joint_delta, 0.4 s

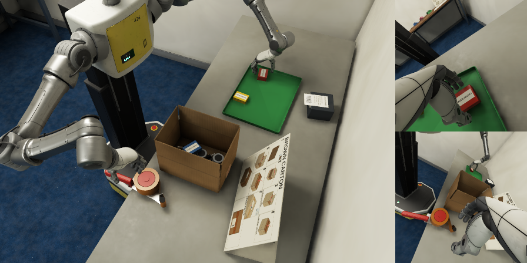R joints 16 72 7 121 106 -99 -41, 462 -422 1083, -2 -17 -98, 11 98 -17, 60, tips 12 13 134, 25 89 135, 6 89 136, -11 89 131. L joints 58 76 -89 83 110 -77 -148, 493 567 831, 17 7 -98, 92 35 19, 69, tips 12 -8 134, 25 -93 136, 6 -94 135, -11 -94 131. Torso joints 782. Base. Camera 964 -682 1992, -36 48 -80, 81 59 -1

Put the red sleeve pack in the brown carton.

Rt500500500i500500500m500500500r500500500 L480478502477492516494501t500500500i500500500m500500500r500500500 B500500500
